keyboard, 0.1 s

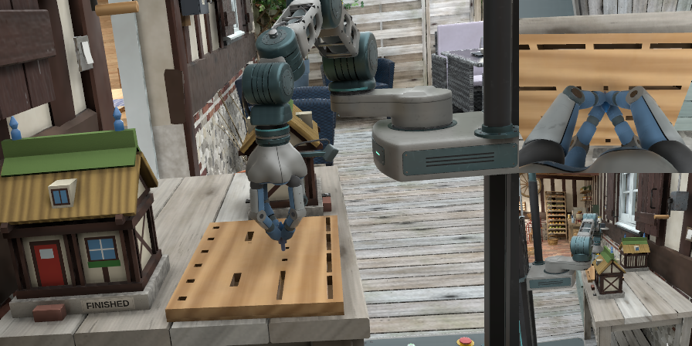R 2 377 1026, 0 100 0, -78 0 -63, 5, tips 0 -12 156, 12 0 157, 0 12 157, -12 0 156. Base. Camera 460, -2 25 97, 100 10 0

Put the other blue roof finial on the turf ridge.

> r10 w4 x5
